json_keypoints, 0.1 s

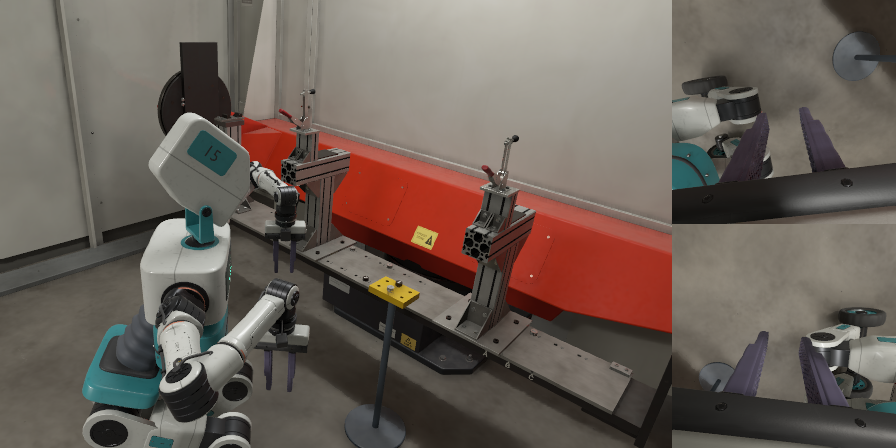R 285 -300 175, 0 0 -100, -99 17 0, 40. L 311 205 216, 0 0 -100, 100 0 0, 40. Base. Camera 239 -1267 1043, 14 90 -41, 99 -13 7
{"right": {"points": [284.5, -300.3, 295.2, 314.2, -305.4, 175.3, 255.5, -295.4, 175.1]}, "left": {"points": [310.4, 204.9, 335.9, 340.7, 205.3, 216.0, 281.0, 205.0, 215.8]}, "base": [0.0, 0.0, 0.000]}

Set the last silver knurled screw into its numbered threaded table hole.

{"right": {"points": [285.2, -299.4, 294.4, 314.5, -304.6, 174.4, 255.8, -294.6, 174.4]}, "left": {"points": [311.0, 205.2, 335.5, 341.0, 205.5, 215.5, 281.3, 205.3, 215.5]}, "base": [50.6, 2.6, 0.088]}
